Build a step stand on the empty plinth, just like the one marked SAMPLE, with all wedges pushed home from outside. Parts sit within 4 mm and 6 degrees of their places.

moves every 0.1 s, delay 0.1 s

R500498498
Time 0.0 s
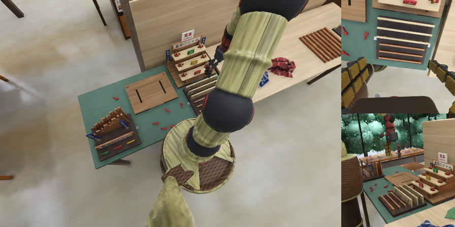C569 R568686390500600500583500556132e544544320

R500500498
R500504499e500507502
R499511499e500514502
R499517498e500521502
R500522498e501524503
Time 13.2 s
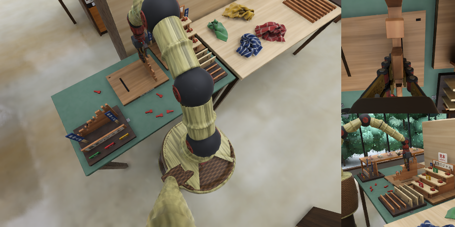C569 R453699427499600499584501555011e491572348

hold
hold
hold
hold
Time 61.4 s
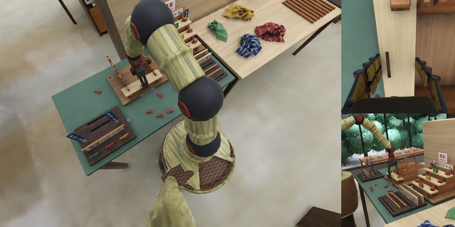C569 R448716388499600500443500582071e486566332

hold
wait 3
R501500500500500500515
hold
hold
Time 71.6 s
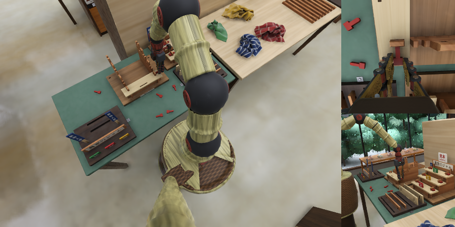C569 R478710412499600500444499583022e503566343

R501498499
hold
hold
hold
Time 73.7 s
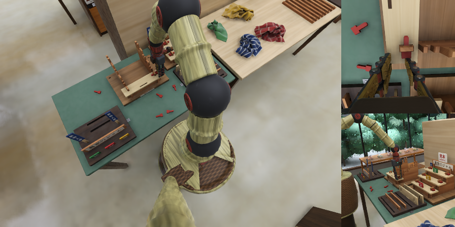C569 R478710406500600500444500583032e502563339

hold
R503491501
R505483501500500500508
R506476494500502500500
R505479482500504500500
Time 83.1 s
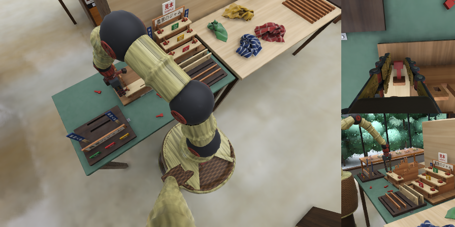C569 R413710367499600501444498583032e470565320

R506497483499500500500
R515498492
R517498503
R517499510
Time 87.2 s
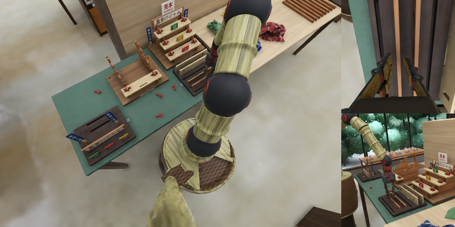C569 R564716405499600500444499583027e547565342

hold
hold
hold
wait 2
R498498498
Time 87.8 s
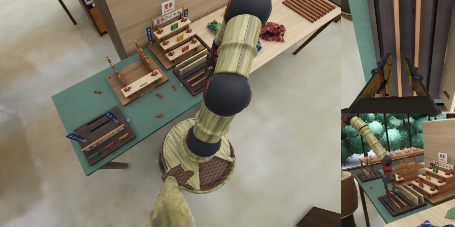C569 R564716405499600500444500583027e547565342

hold
hold
hold
R500503499
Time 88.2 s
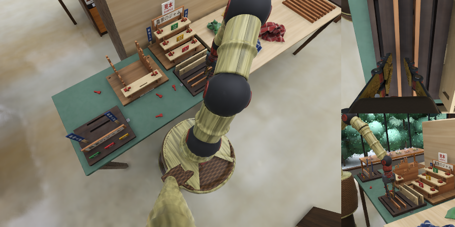C569 R564716405499600500444500583027e547565342

R500508499
R500513498
R500514499
R500513498
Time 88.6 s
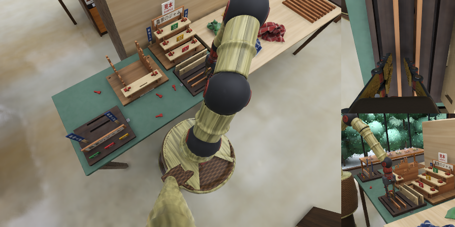C569 R564721405499600500444500583027e547569344

R500509499
R499504498
hold
hold
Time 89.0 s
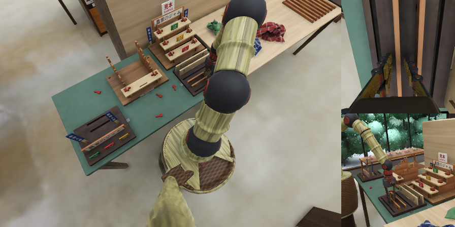C569 R564724405499600500444500583027e548570346

R500498498500500500473
hold
hold
hold
hold
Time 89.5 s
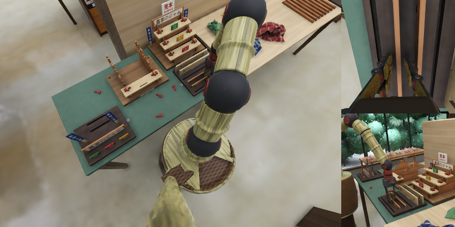C569 R564724405499600500444500583023e548570346

hold
hold
hold
hold
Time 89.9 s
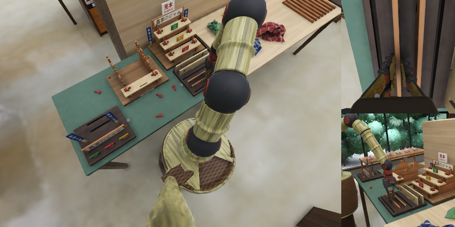C569 R564724405499600500444500583009e548570346

hold
hold
hold
R500489499
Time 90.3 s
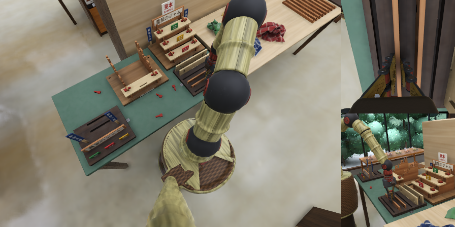C569 R564724405499600500444499583009e548570346

R498478499
R491469498
R479468498
R461470497
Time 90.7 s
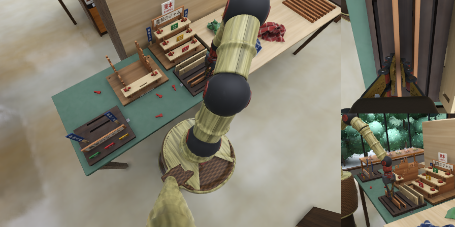C569 R561716405499600500444499583009e546566342

R445472497
R436475496
R432477496
R431480495
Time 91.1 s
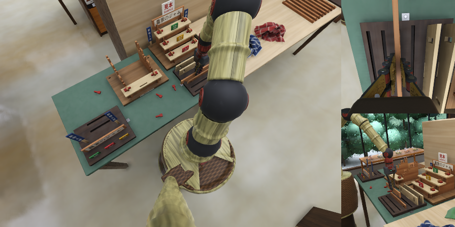C569 R537705404500600500444500583009e532556336

R431482495
R431483495
R430484495
R429483495
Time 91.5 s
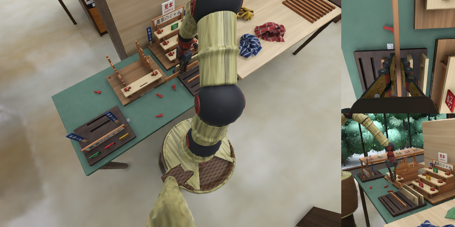C569 R510699403500600500444500583009e519553332

R429483495
R430483495
R430484495
R430484495
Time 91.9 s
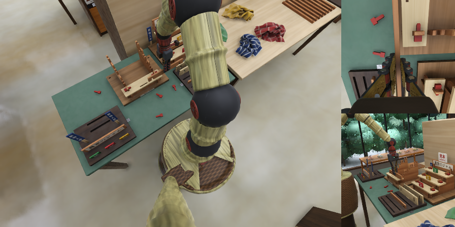C569 R482693401500600500444500583009e507552329

R430484495
R430486495
R432488496
R440492496
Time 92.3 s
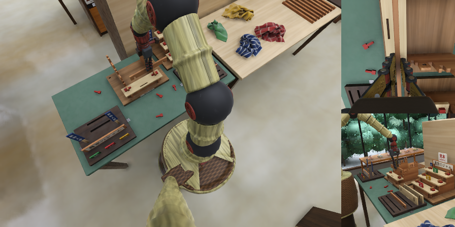C569 R458688400500600500444500583009e499553328

R451497497
R468506498
R483515498
R494520499
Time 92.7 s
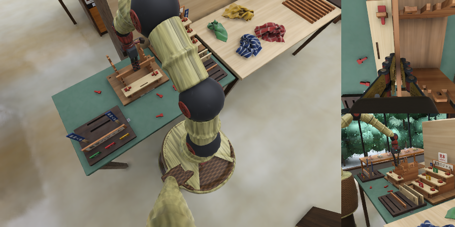C569 R441688399500600500444500583009e489556329

R499517500
R501510500
hold
hold
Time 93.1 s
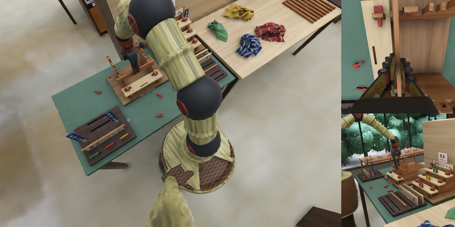C569 R440695399499600500444500583009e487560331

hold
hold
hold
R503498501
hold
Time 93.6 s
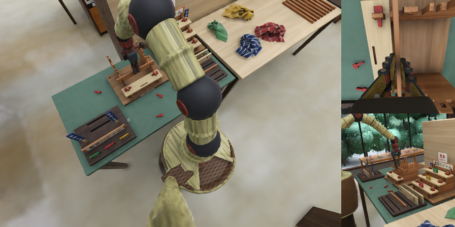C569 R440695399499600500444500583009e487560331

hold
hold
R501502499499499499500
R502506499498499498500
R502512500
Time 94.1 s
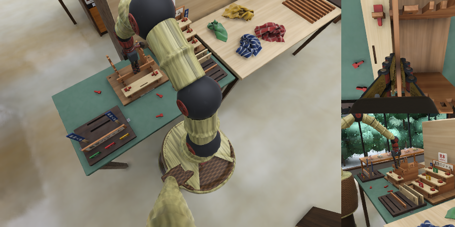C569 R440695399500600500443500582009e487560332

R501516500
R501519499
R501518499
R502516500
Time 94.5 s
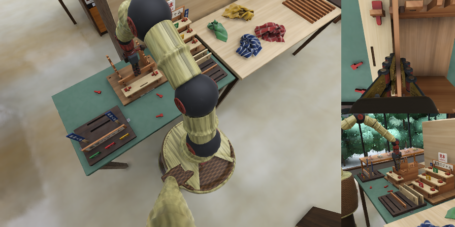C569 R440702399501600498443503582009e485564334

R502514499
R502508499
hold
hold
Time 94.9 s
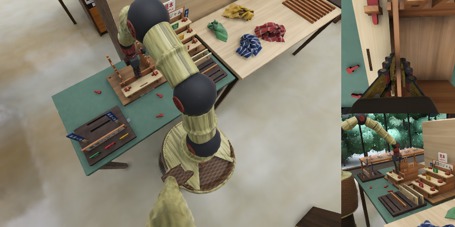C569 R440707399501600498443502582009e483567336

R501500499499500500518
hold
hold
R501500499500500500500
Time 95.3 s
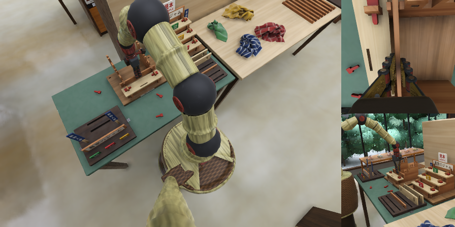C569 R440707399501600498443503582009e483568337

hold
hold
R502497500
hold
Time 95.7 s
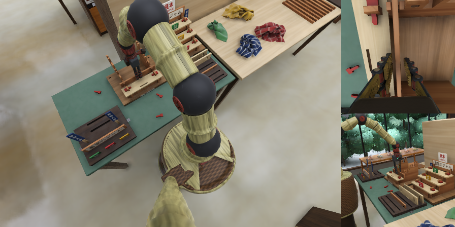C569 R440708399501600498443503582027e483568336

hold
hold
R501489499
R502478500
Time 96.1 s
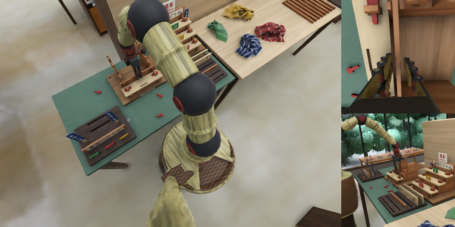C569 R441707399501600497443503582027e484567336

R505470501
R513471504
R528478509
R544486516
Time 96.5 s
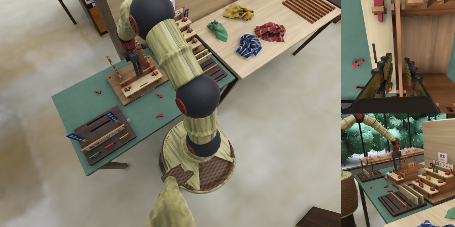C569 R443697400501600498443502582027e487562334

R559496519500500500500
R566500522
R569504522
R569506522501500500500
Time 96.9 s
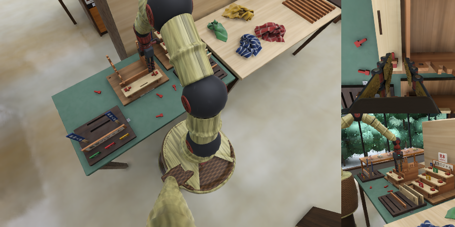C569 R466696408500600498443502582027e497559335

R568508522
R568508522
R568508522
R568509522501500500500
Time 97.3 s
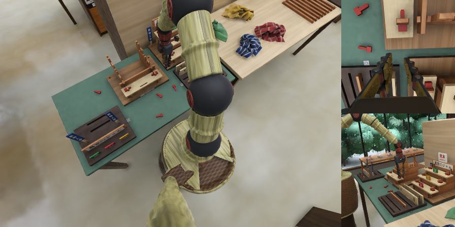C569 R493700417500600498443501582027e509560341

R567509522
R567509522
R567508522
R565508520501500499500
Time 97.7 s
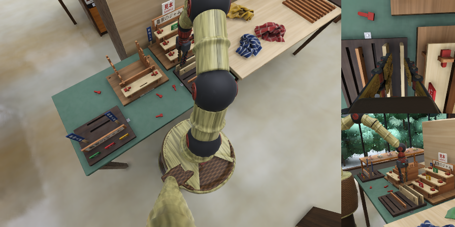C569 R523704426499600499443500582027e525566348

R557507518
R548505515
R534503511
R522502507
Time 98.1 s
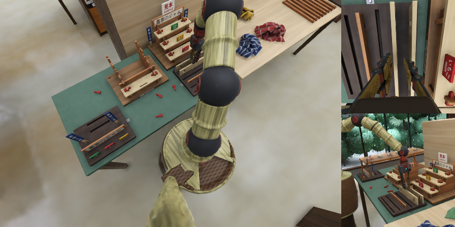C569 R542707433499600499443500582027e535571353

R510500503501500499500
hold
hold
hold
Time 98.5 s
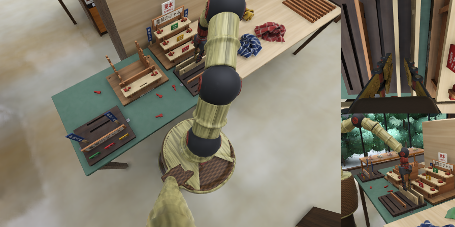C569 R545708434499600500443500582027e536572353

hold
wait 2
R498498497
hold
hold
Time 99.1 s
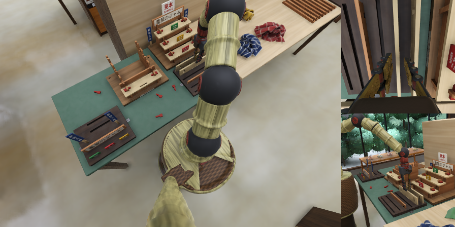C569 R545708433499600500443500582027e536571353

hold
R500503498
R500508498501501500500
R500515498
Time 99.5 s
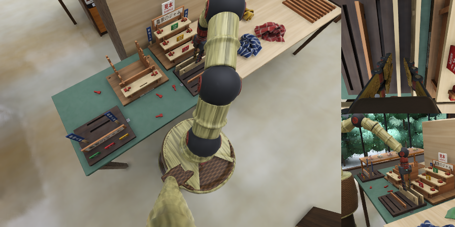C569 R545709433499600500443500582027e536572354

R500518499
R500517498
R500512499
R500505498
